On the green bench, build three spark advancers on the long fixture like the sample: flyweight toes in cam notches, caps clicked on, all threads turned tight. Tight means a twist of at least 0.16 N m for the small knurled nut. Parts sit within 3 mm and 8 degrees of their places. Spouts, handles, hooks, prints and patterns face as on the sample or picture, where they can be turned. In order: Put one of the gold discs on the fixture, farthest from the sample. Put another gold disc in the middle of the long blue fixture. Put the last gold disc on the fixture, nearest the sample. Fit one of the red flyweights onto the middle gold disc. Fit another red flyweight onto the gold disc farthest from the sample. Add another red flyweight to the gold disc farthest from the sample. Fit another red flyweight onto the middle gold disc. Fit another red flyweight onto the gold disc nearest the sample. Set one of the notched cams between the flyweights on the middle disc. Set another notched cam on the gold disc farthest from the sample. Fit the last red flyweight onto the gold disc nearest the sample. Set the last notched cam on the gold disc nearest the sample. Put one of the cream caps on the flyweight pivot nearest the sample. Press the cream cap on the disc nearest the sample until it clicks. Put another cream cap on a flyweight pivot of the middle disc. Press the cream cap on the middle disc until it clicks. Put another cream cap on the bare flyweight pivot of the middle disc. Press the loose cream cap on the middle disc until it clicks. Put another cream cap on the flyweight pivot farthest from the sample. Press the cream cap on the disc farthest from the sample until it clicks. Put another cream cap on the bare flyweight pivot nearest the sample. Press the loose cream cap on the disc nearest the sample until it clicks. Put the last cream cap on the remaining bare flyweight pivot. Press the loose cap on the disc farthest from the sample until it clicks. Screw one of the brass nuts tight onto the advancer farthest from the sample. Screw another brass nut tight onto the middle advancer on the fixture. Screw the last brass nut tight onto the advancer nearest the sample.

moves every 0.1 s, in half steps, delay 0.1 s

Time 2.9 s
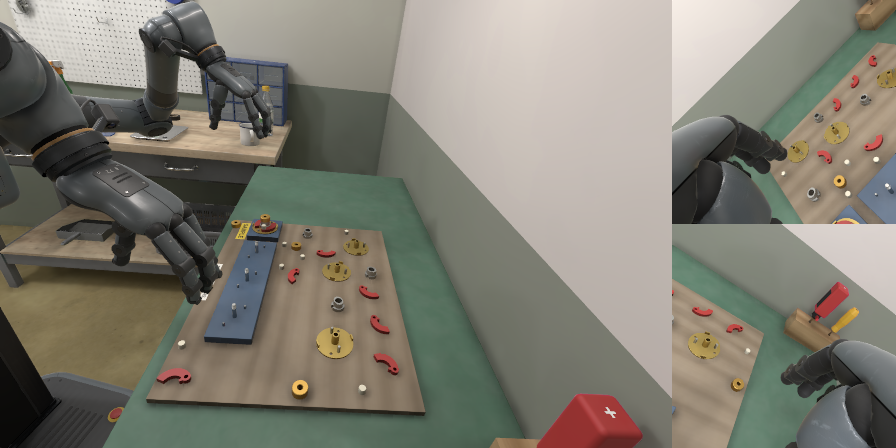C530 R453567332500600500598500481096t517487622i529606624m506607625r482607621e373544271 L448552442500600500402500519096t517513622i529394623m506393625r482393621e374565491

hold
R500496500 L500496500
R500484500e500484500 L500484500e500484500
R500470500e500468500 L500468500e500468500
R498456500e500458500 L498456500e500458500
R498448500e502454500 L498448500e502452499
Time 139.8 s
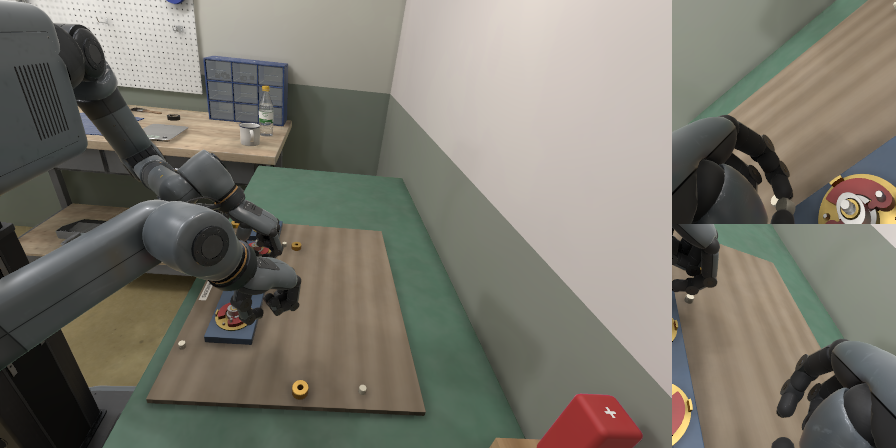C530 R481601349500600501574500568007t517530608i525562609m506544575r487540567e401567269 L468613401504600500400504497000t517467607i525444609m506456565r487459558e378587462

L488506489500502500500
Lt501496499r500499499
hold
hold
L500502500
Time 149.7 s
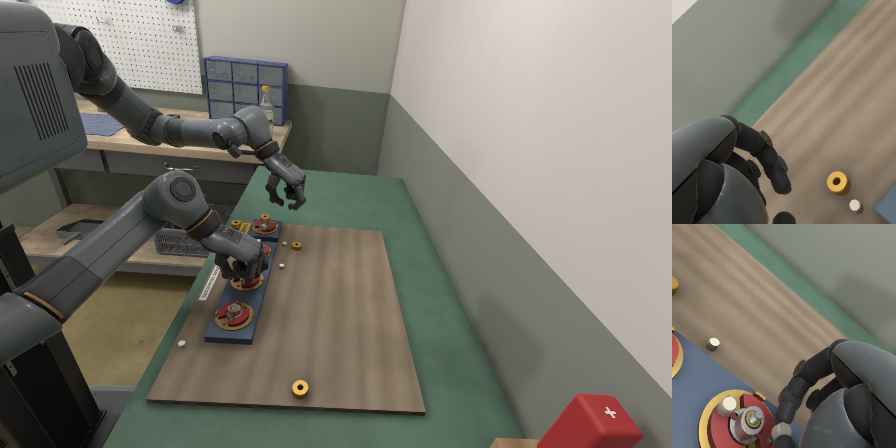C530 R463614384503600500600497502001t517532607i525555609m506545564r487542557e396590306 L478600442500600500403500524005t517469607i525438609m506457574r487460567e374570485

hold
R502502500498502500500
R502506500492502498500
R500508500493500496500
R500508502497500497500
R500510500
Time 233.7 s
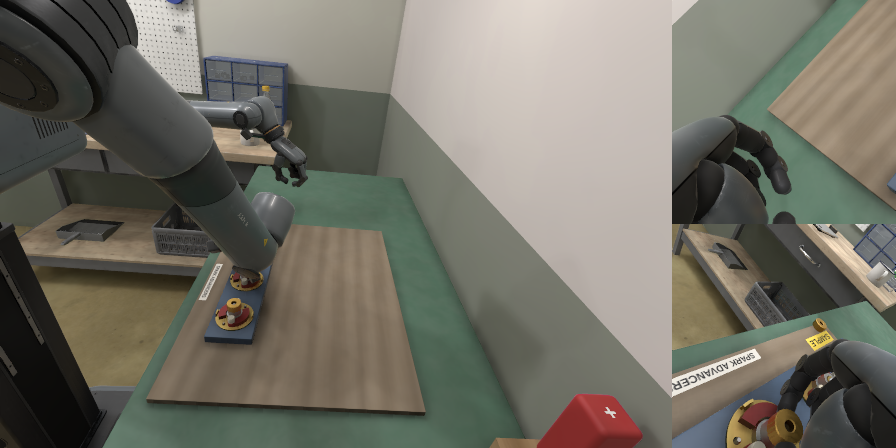C530 R463616391498600502458498591008t515529607i525562609m506544567r487540559e451505315 L476600477500600500403500524005t517469607i525438609m506457574r487460567e364559493

R502500500500528500500
R502500499500542498500m500501499r500501499
R500500498500554500500
R500500498500562500500
R501500496500562500500
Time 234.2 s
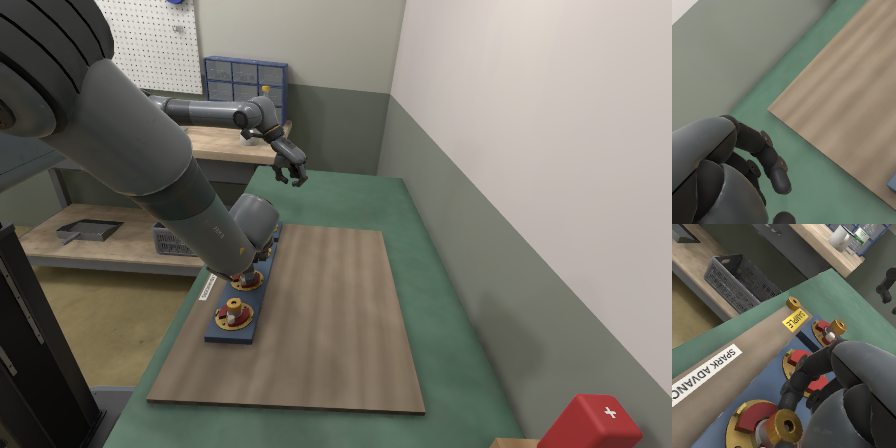C530 R463616391499600502488498599008t516529607i525562609m506544564r487542557e450506306 L476600477500600500403500524005t517469607i525438609m506457574r487460567e364559493

R501500496500562500500
R499500498500562498500
R499500498500562498500e485558461
R499500498500560500500
R499500498500560500500
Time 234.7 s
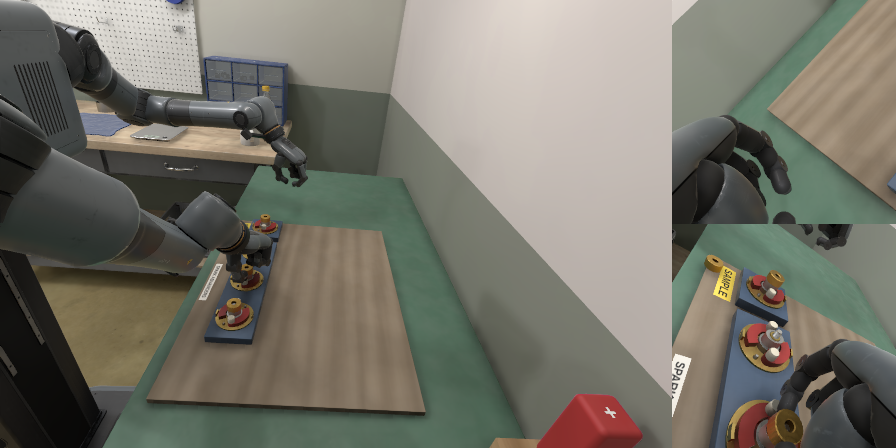C530 R463616390501600502546498589008t515529607i525562609m506545564r487542557e446520292 L476600477500600500403500524005t517469607i525438609m506457574r487460567e364559493

R499500498500562498500e497542503
R499498498500562498500
R499498498500560498500
R498500500498560500500e506534533
R498498500498560500500
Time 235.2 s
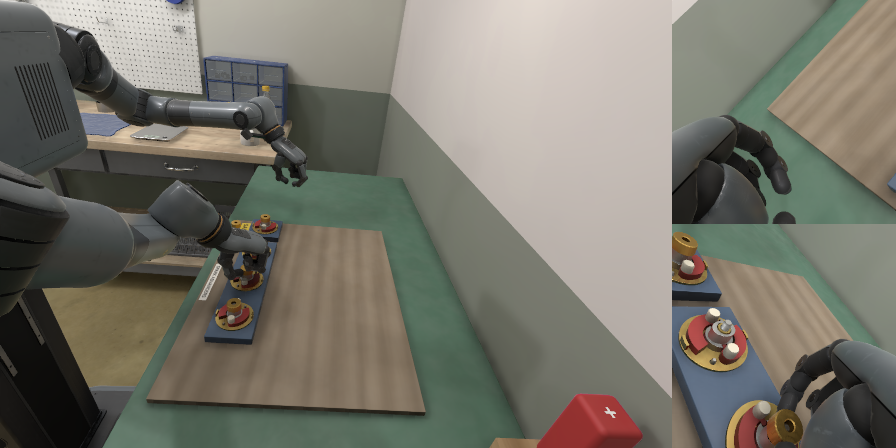C530 R463616390502600501587498549008t515529607i525562609m506545564r487542557e445532293 L476600477500600500403500524005t517469607i525438609m506457574r487460567e364559493

R498498500500560500500
R498500500500562498500e501540544
R498498500499562498500
R498498500498560500500
R498498500498560500500e492540548
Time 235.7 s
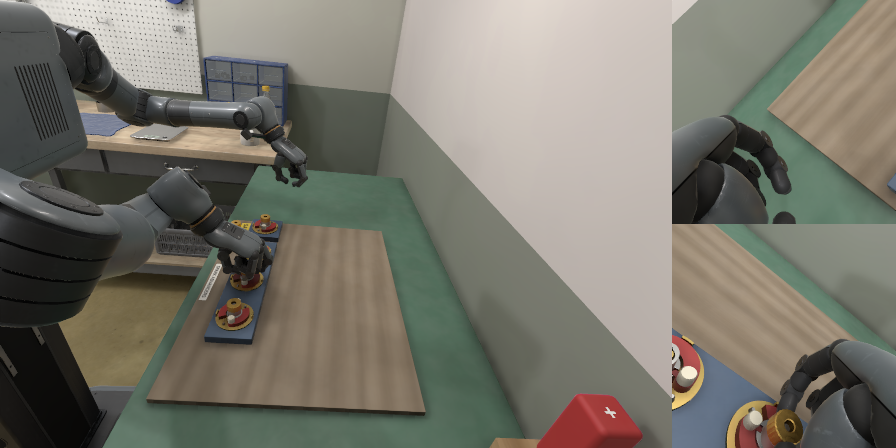C530 R463616389502600500600498492008t515529607i525562609m506545564r487542557e446543304 L476600477500600500403500524005t517469607i525438609m506457574r487460567e364559493

R498498500498562500500
R498498500500562500500
R498498500500558500500t507516493r500501499e485536542
R498500500498548500500
R500498500498534500500
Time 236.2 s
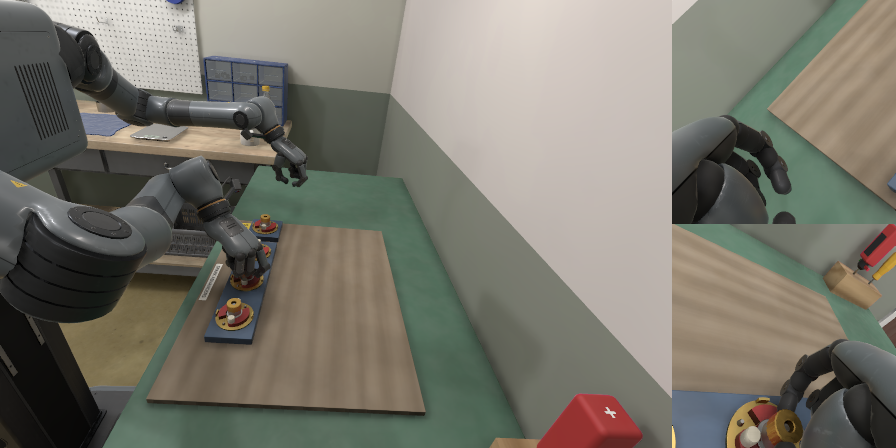C530 R462616389501600498579498439008t516529607i525562609m506545564r487542557e443554316 L476600477500600500403500524005t517469607i525438609m506457574r487460567e364559493

R500498500500518500500e499504514
hold
hold
hold
R502500500t502508497i499491496
Rt499500500i500499500
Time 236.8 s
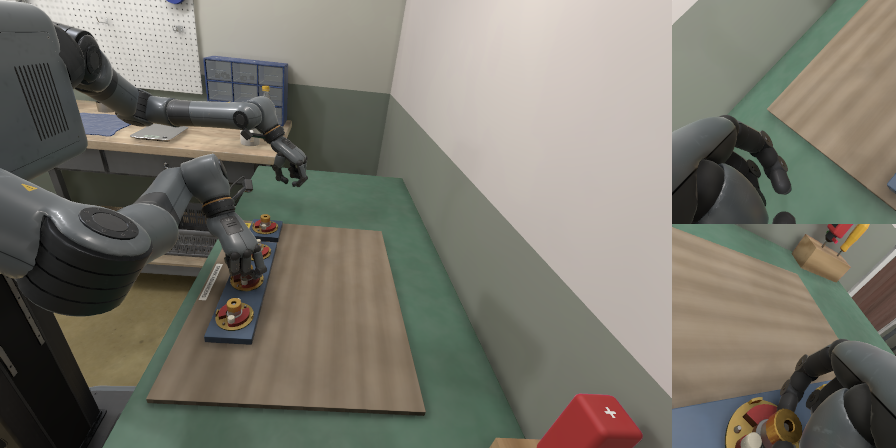C530 R462616389501600498568497427008t517528607i525562609m506545564r486543556e442556320 L476600477500600500403500524005t517469607i525438609m506457574r487460567e364559493

Rt500499500i500501500
R500502500500498500500t501498500i500501500
R500502500500478500500t501498500i500501499
R502500499500452500500t501497500i500502499
R504500499500422500500t500496500i500503499e524446446
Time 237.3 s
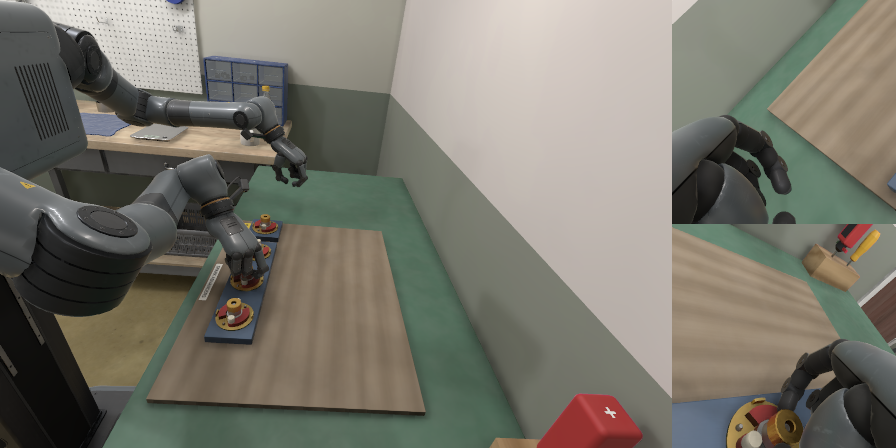C530 R462616389502600498576497436013t517526608i526565609m506545564r486543556e442555318 L476600477500600500403500524005t517469607i525438609m506457574r487460567e364559493

R502500499500400500500t500496500i500503500
R502498499500390502500t500498500e516422419
R502498499501388502500t500501500m500499504r500499504
R502500500501388502500i500501500m500500506r500497506e497426421
R501500502502388500500m500500506r500497507e495424437
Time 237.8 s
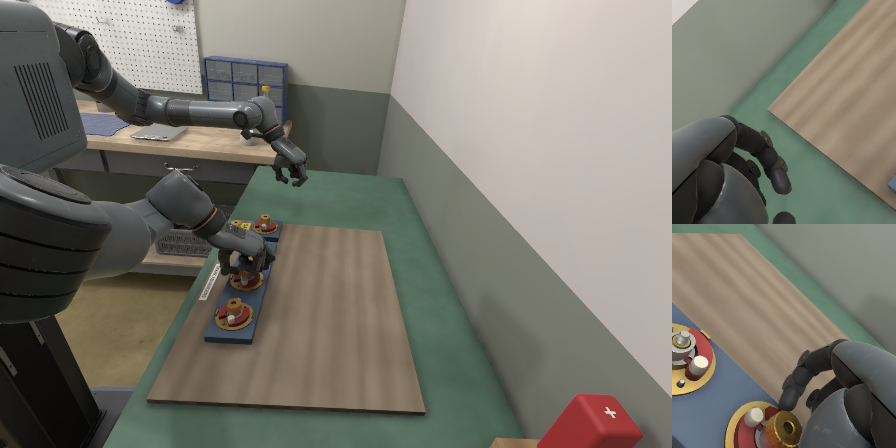C530 R463616389502600500597498526017t517522608i526568609m506544566r487542558e446537300 L476600477500600500403500524005t517469607i525438609m506457574r487460567e364559493

R501498504502388500500m500500506r500499506
R501500502501388502500t501501500m500500505r500500504
R501500502501386502500r500500503e513414524
R501498504501388502500m500500502
R503498505501390502500r500500501
